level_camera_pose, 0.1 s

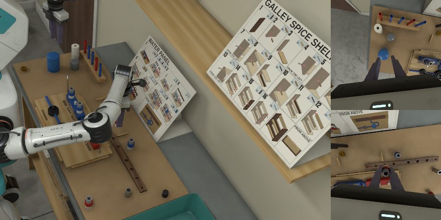R 7 1316 1258, 0 100 0, 24 0 -97, 28. L -319 1248 1678, 0 100 0, 72 0 -69, 40. Base. Camera 1452, 11 69 71, 99 -15 0
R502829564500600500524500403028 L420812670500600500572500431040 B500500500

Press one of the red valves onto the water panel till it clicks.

R490829567500600500525500403018
